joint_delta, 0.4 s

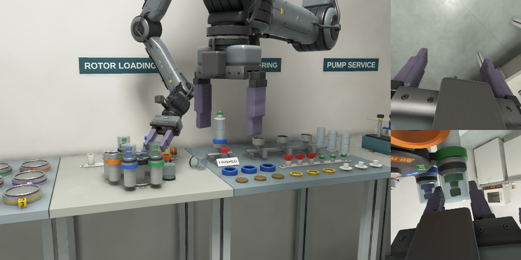R joints 7 43 -107 82 62 -12 -129, 235 -214 141, 78 30 -56, -36 93 -1, 45. L joints 13 2 4 87 6 -100 -10, 505 294 300, 0 0 -100, 0 -100 0, 94. Torso joints 756. Base. Camera 957 655 394, -71 -68 -18, -69 72 0

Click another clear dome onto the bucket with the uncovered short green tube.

R501501500503496493496516 B500500500
